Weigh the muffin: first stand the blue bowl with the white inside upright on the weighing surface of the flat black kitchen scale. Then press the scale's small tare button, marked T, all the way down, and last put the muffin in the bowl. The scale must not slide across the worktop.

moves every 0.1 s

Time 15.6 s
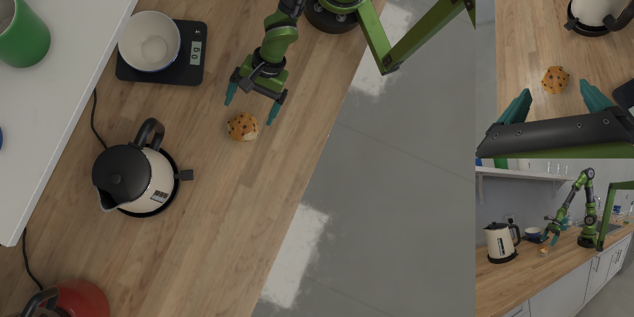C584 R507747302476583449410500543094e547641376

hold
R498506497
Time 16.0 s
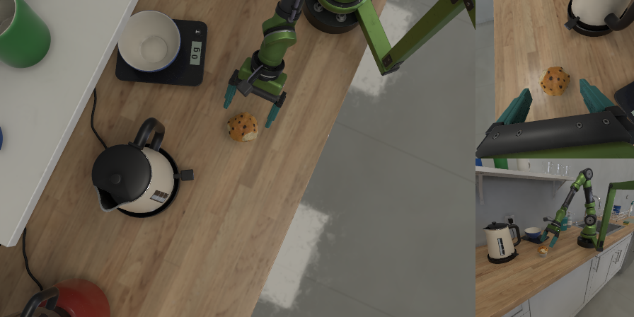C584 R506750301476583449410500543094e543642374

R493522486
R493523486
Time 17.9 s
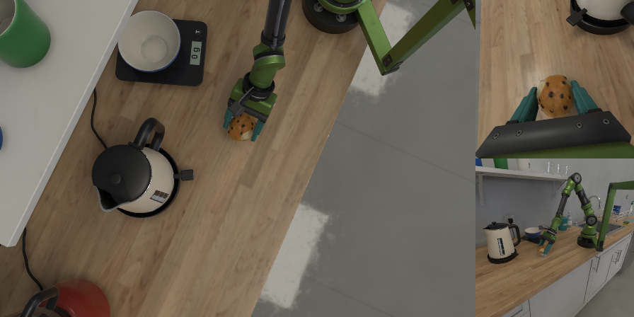C584 R503761294476583449410500543063e528649365

R482478508500503500500
R469472512500506500500
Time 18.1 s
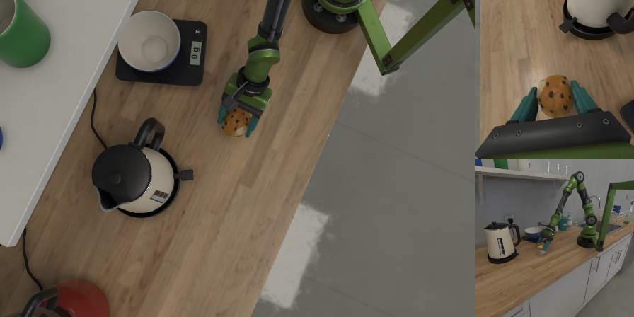C584 R498755296474583450411500546063e532647367

R462469516500508500500
R460469522500510500500
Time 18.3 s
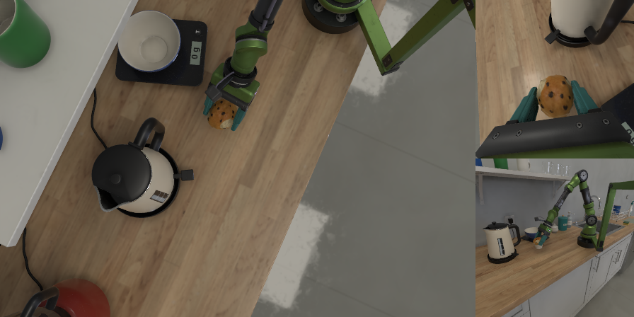C584 R489748300471583452414500551063e538644369

R460471526500510500500e516494509
R460474529500510500500
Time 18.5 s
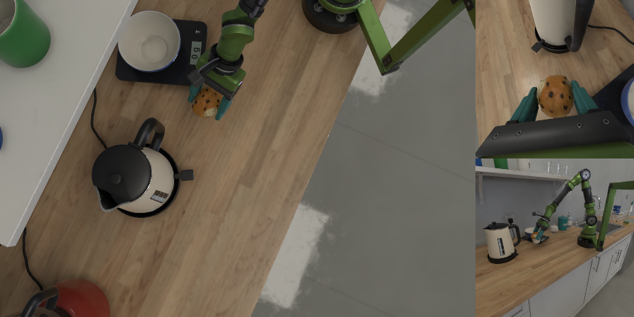C584 R481742306468583454418500557063e541643370

R460478532500510500500
R461481534500510500500
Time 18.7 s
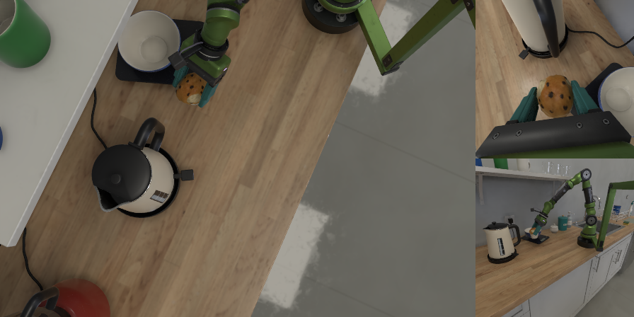C584 R472738313465583456423501563063e543642372

R462487538500510501500
R463492541500510501500
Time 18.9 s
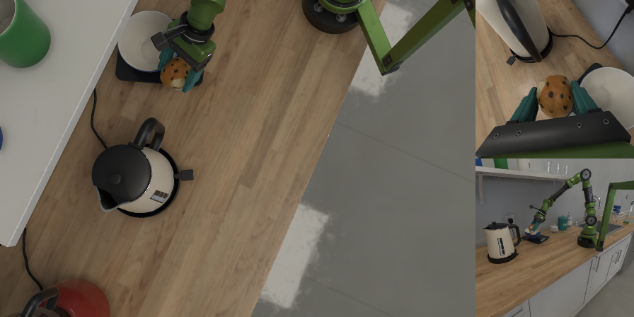C584 R466736319462582458426500567063e542642374

R464498543500510500500
R466502544500510500500
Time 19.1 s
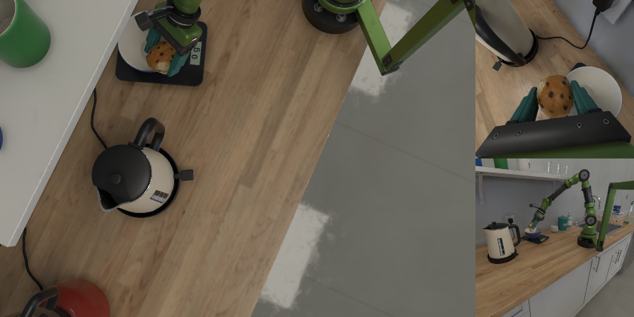C584 R457735331459583462433501574063e540642375

R470509541500510500500
R476518535501508500500
